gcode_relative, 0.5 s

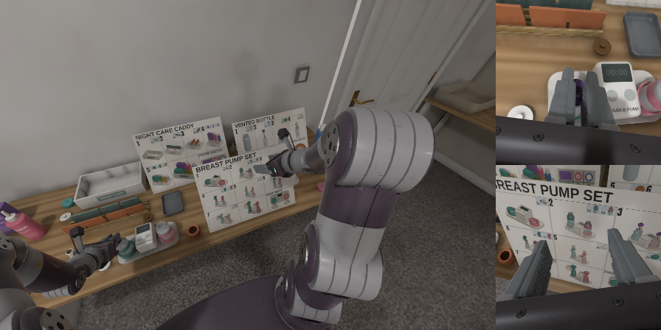R 443 -270 318, 73 26 -64, 35 -94 1, 64. L 471 295 133, 76 -14 -64, -17 -98 0, 13. Base. Camera 16 -30 805, 65 -27 -71, -38 -93 0

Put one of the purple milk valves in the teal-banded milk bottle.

T1 G91 G1 X-0.5 Y-0.3 Z0.2
T2 G91 G1 X-0.2 Y-0.6 Z-2.7 A0.0 B0.0 C0.0 S9.6
